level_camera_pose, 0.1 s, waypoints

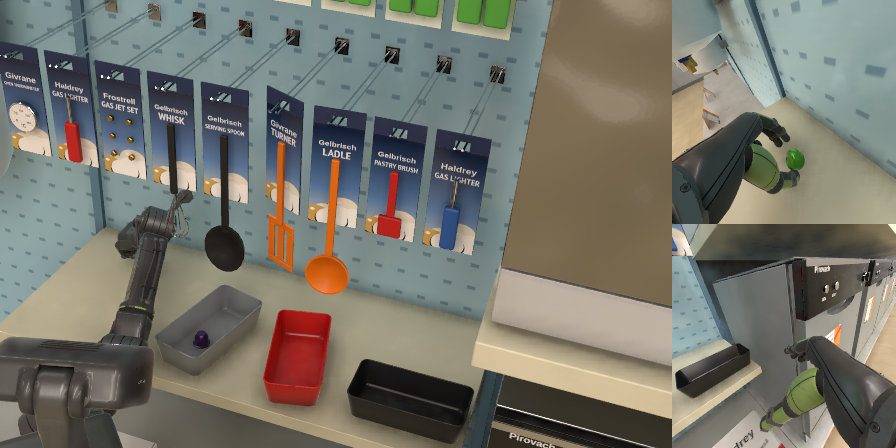R 148 1033 875, 8 65 75, 97 -24 10, 96, tips 15 -12 123, 21 106 124, 4 106 125, -13 107 122, -28 104 102. L -356 1139 1607, 14 94 33, 83 7 -56, 45, tips 15 -17 125, 24 -77 125, 6 -76 125, -10 -40 66, -21 -39 60. Camera 1802, 3 54 84, 100 -6 0
R537758469508565575597476510096t500500500i500500500m500500500r500500500l500500500 L411785652514594533583507444045t500500500i500500500m500500500r500500500l500500500

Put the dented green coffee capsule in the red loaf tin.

R537758469508565576597476510096 L411789653513594532582507444037t500496500i500505500m500505500l501500499
